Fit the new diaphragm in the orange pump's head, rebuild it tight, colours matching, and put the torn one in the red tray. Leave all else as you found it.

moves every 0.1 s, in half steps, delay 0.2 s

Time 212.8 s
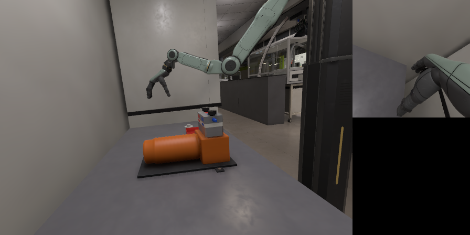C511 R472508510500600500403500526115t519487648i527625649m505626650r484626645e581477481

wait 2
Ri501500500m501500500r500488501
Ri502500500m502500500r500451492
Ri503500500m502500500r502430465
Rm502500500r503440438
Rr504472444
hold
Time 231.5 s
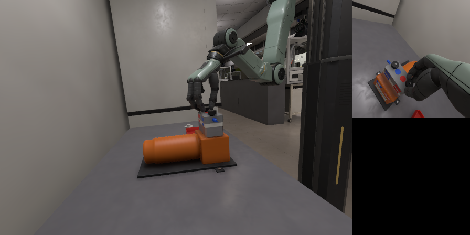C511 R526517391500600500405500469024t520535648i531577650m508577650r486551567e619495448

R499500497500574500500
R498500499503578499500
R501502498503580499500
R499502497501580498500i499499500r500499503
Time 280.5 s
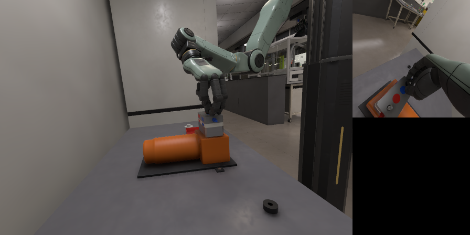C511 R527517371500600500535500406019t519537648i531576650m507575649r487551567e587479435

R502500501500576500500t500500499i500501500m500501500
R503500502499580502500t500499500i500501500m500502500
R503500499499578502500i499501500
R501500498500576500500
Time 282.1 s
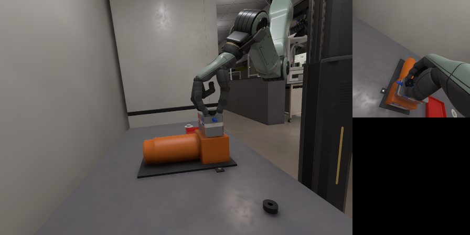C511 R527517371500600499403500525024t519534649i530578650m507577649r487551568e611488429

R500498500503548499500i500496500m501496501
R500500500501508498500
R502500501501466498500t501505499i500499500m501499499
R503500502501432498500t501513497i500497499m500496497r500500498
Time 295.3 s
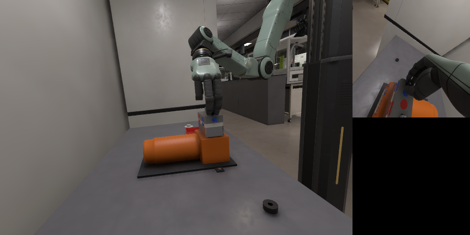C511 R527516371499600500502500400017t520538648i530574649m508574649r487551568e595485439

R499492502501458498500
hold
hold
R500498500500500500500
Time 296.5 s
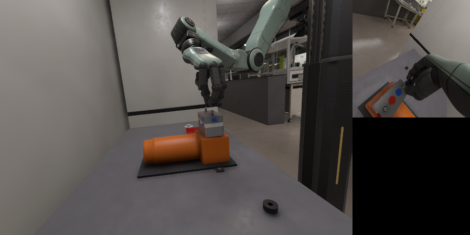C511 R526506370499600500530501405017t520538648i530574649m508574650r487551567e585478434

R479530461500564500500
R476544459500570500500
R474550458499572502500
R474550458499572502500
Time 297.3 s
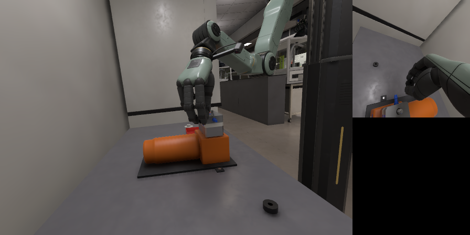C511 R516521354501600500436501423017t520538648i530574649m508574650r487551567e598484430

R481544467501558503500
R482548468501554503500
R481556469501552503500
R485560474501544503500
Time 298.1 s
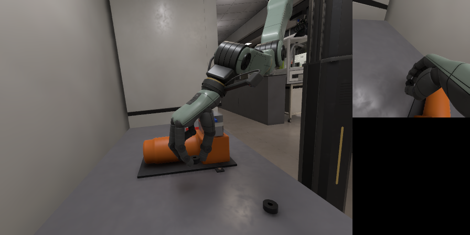C511 R509545342501600500402501482017t520538648i530574649m508574650r487551567e595475414

R499560497
R502540501499502502500
R502520501t500513496i499494498m500493497
Rt500501500i500499500m500499500
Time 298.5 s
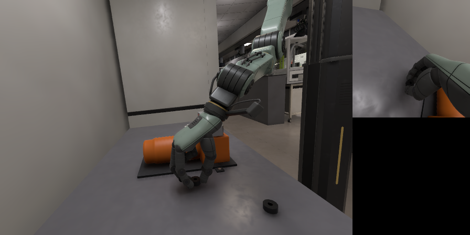C511 R508557341500600501401501487017t520538648i530574649m508574650r487551567e592469409

Rt500499500i500501500m500501500
hold
Rt500500499i500501500m500501500
Ri500501500
Rt500498500i500503500m500503500
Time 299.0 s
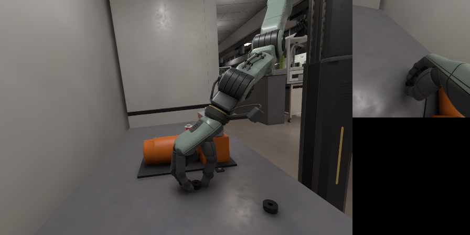C511 R508558341500600500401500488021t520536648i531576650m508576650r487551567e592469409

R500498500t500493501i500508500m500508500r500499504
R500496500t500493500m500509499r500499506
Rt500495501i500504501m500505500r500499506
Ri500501500m500501500r500499507
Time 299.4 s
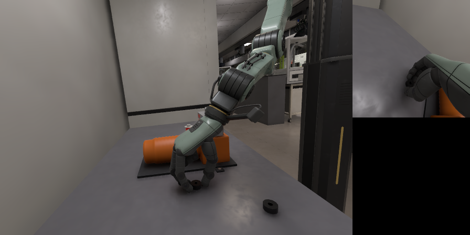C511 R508558341500600500401500488030t519532648i531581650m508581650r487551569e592469409

Rr500499506
Rr500499505
R500490500r500499503
R500472500
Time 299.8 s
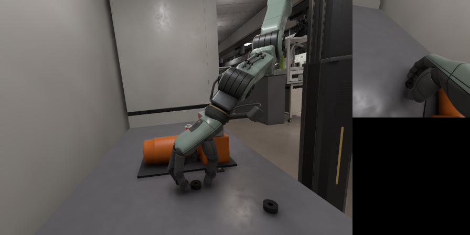C511 R508557341500600500401500488036t519528649i531583650m508584650r487549578e592469409

R501452503
R501432506
R504416509503500499500
R507408516506500499500
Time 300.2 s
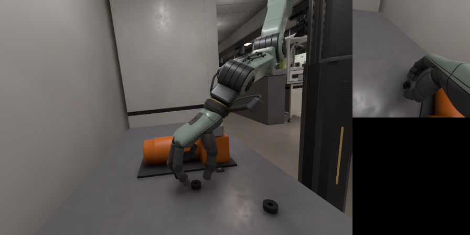C511 R508549341500600500401500488036t519528649i531584650m508584650r487548580e595473412

R511404524507500500500
R518406535509502501500
R524412545512502500500t500498499i500502500m500502500
R526418556514502500500t500495499i500506500m500506500
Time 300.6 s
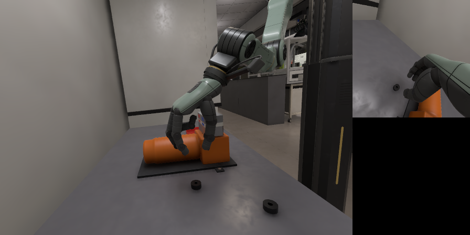C511 R510529346499600503401500488036t519528649i531584650m508584650r487548580e598478416

R530428566516504501500t500491500i500509500m500509500
R534438573518504502500t500489500i500511500m500510500
R537450580519504500500t500488500i500511500m500511500
R540460584522504499500i500508500
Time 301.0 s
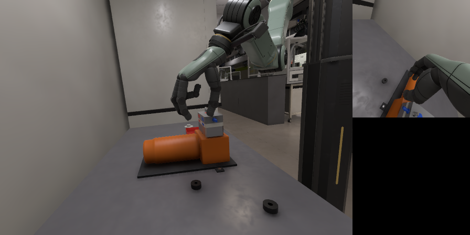C511 R517512359498599513400499490050t519522649i531591650m508591650r487548580e603482421

R537480580522504499500
R527520562516504501500
R517550541512502500500
R509560520
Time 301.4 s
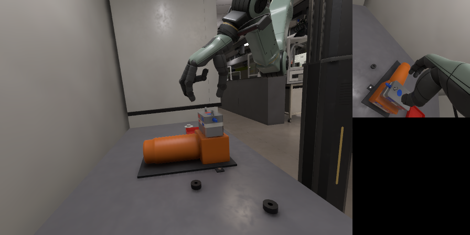C511 R525505376498597526400500493069t519512648i531600650m508600650r487548580e609487427

R501558506
R500556500
R500554500
R500554500
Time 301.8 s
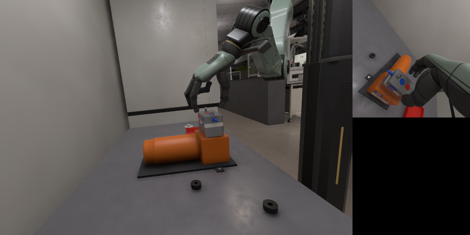C511 R527518381498595530400500493069t519512648i531600650m508600650r487548580e612489431

R500548500
R500536500
R500522500
hold
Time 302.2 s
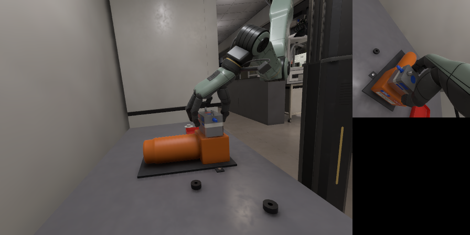C511 R527529380498595530400500493069t519512648i531600650m508600650r487548580e614490433

hold
R500500500t500503500i500499500m500499500
Rt500506500i500495500m500496500
Rt500509500i500492500m500493500
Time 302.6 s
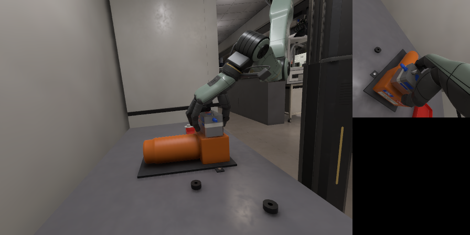C511 R527531380498596530400500493069t519512648i531600650m508600650r487548580e614491433

Rt500510500i500490500m500490500
Rt500504500i500495500m500495500
Rt500499500i500499500m500499500
Rt501512498i499494499m500495498r500500498
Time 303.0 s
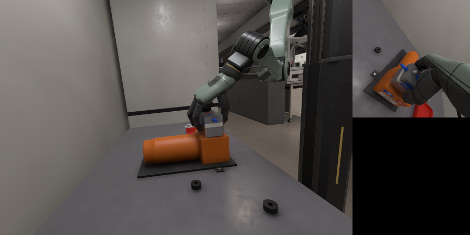C511 R527531380498596530400500493056t519518649i531593650m508593650r487548580e614491433

Rt502525495i499488498m500489497r500500496
Rt503532493i499485498m500486496
Rr500500496
Rt502532493i498483497m499484496r500500497
Rr500500497
Rr500500497
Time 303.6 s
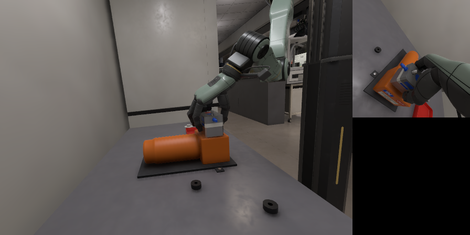C511 R527531380498596530400500493052t520521648i531592650m508592649r487548575e614491433

hold
R499488502r500501497
R499474502
R500460500
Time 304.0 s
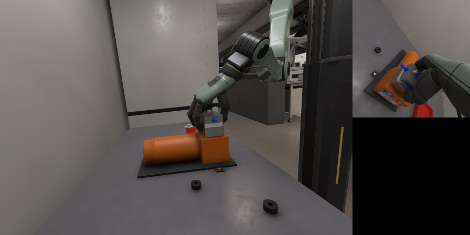C511 R527531381498596530400500493052t519521649i530592650m508592650r487549571e614491433

R501448498t502531493i499484497m500485496r500501498
R501448498
R501452498
R500456500t502530493m499486496r499502499
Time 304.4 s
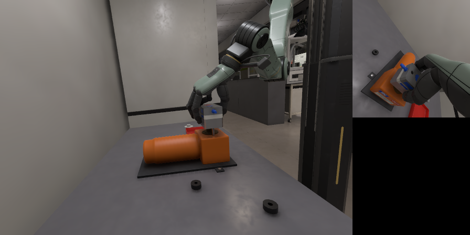C511 R527522380498596529400500493052t519521649i531592650m508592650r487550568e613490432

R500454500
R502454501t502529494i499485498
R502454501
R498450503
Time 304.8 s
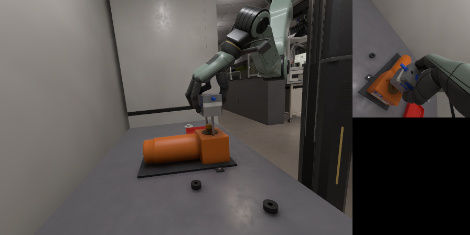C511 R527513380498596529400500493052t519521649i531592650m508592650r486552567e611489430

R494446506
R482456514
R468476525t501527494i499486497m500487497
R456504536
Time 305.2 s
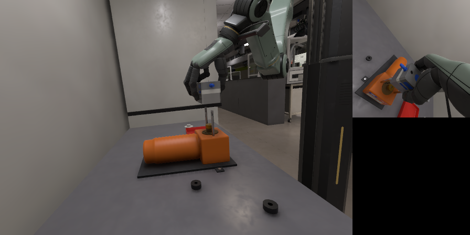C511 R525503382498596529400500493052t520521649i531592650m508592650r486552567e608487428

R446526544
R443540549
R443544549
R441544548
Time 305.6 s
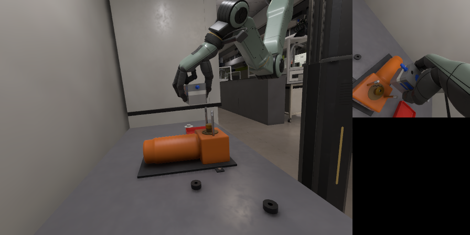C511 R514508391499596530400501493052t520520649i531592650m509592650r486552567e604487432

R441542548
R441542548
R443542547
R441542548
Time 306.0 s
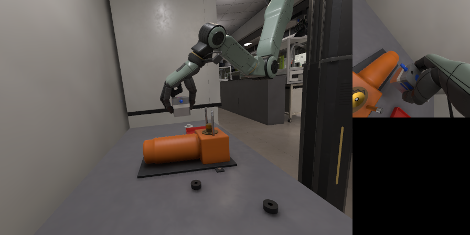C511 R501519402499595530400501493052t520520649i531592650m509592650r486552567e600487437

R441540548
R443540547
R443542547
R446548544
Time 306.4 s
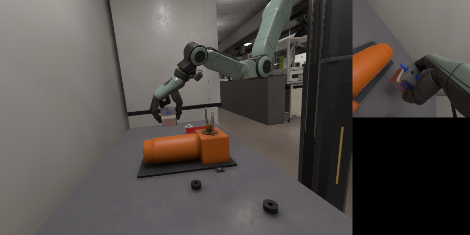C511 R488529413499595530400501493052t520520649i531592650m509592650r486552567e595485440

R450554539
R463562529
R478566517
R490558508
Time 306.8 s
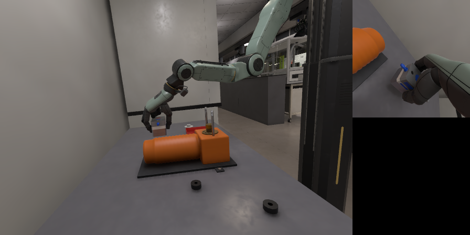C511 R477543422499595530400501493052t520520649i531592650m509592650r486552567e588482442

R497542501
R501528498
R503522499t501524495i498488498m499488497
R501512498t501511499i499494500m500495499
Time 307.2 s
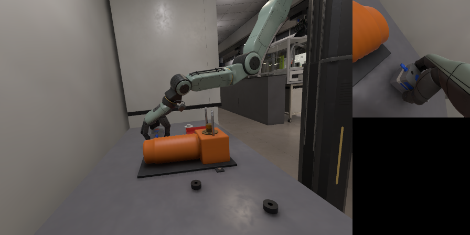C511 R475554423499595530400501493052t520520649i531592650m509592650r486552567e585480442

Rt500499500i501500500m500501500
Ri501501500
Rm500501500
Rt500500499i500501500m500501500
Rt500499500i500502500m500502500
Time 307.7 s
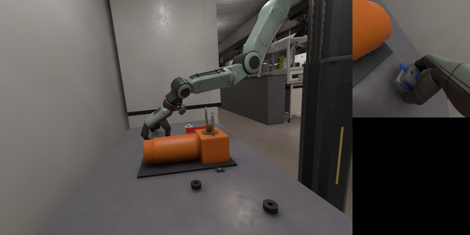C511 R475555423498596529400500493056t519518649i532593650m508594650r486552567e585480442

Rt500494500i499506500m500506500r500499502
Rt500492500i499509500m500508500r500498506
Rt500494500i499506500m500505500
Rt500498500i500502500r501499506
Ri500499500r501499506
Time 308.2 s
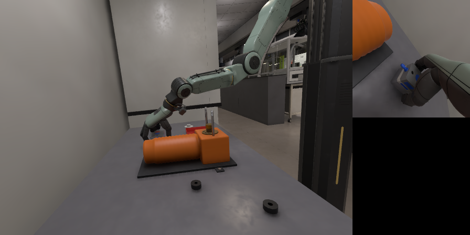C511 R476555423498596529400500493071t519511648i531602650m509601650r486550572e585480442

Rr501499505
Rr500499504
hold
hold
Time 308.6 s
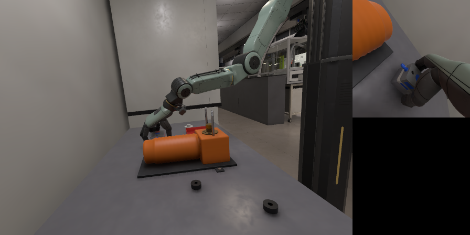C511 R476556423498596530400500493070t519511649i531601650m509601650r487549579e585480442

R500482500
R500462500
R500452500
R500450500
R500446500
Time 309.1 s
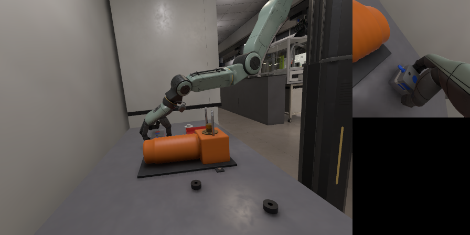C511 R476550423498596529400500493070t519511649i531601650m509601650r487549580e587481442

R501444498
R511432490501502498500
R523422482501504498500t500502500i500499500m500498500
R542426467503506499500t500506500i500495500m500494500
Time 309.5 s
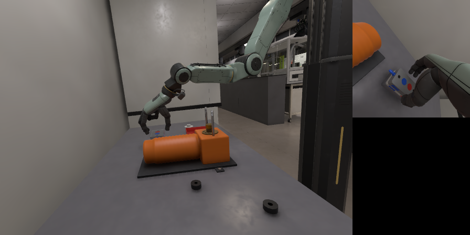C511 R476538423498596529400500493070t519511649i531601650m509601650r487549580e588482442

R557438453503510499500t500509500i500492500m500491500
R566446444503510499500t500511500i500489500m500490500
R569452442503510499500t500511500i500489500m500489500
R569456442504512498500t500510500i500489500m500489500
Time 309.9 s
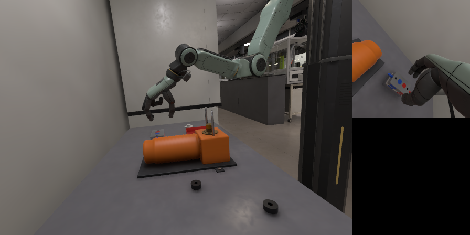C511 R486522414499595530400500499057t519518649i531595650m508594650r487549580e593484438

R569454442502512497500t500509500i500494500m500494500
R569454442501510498500t500502500i500495500m500496500
R569454442503510499500t500503500
R569454442504510498500t501503499i500496499m500496499r500500499
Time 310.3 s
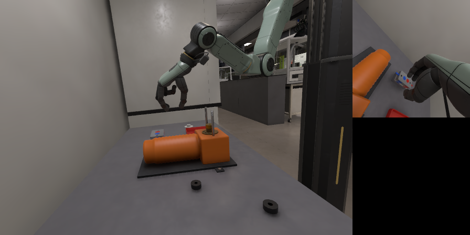C511 R501512402502595531400500506034t519530649i531583650m508583650r487549580e598484432

R568456441504512498500t500501500i500499500m500499500r500499500
R569470442502512497500t500501500r500500501
R567490443502510497500r500500501
R551528456503508499500
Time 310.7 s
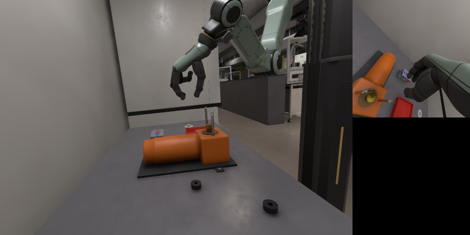C511 R517502389504594533401499514029t520532648i531580650m508580650r487548579e601483423

R534562472
R517572487501502498500
R505564496
R500560500
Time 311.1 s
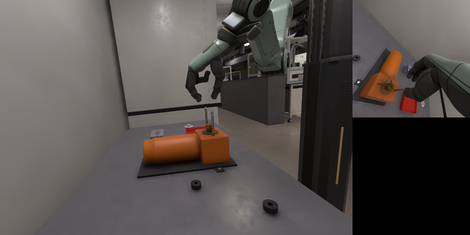C511 R527511380506594534402500519030t520532649i531580650m508580650r487548580e606484422

R500556500
R500552500
R499550502
R499538502
